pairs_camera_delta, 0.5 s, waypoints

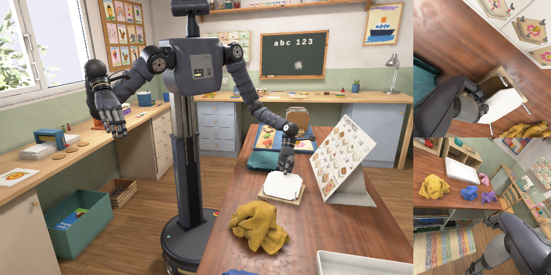R -302 -27 882, 5 94 34, 56 25 -79, 96, tips 15 -12 123, 21 106 124, 4 106 125, -13 107 122, -28 104 102. L 356 166 1169, -43 61 -66, -21 -78 -58, 0, tips 15 -40 124, 23 -52 125, 6 -52 125, -11 -43 56, -22 -42 51. Base. Camera 629, -5 -94 -34

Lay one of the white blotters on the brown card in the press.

R: position x=+0 y=+0 z=+0 rotation rx=+0.0 ry=+0.0 rz=+0.1 | L: position x=+3 y=+10 z=+7 rotation rx=-4.0 ry=-1.0 rz=+2.0 thumb thumb_x=+0 thumb_y=-4 thumb_z=-1 index index_x=-1 index_y=+2 index_z=-1 middle middle_x=+0 middle_y=+2 middle_z=-1 ring ring_x=+0 ring_y=+0 ring_z=+0 little little_x=+1 little_y=+1 little_z=+0
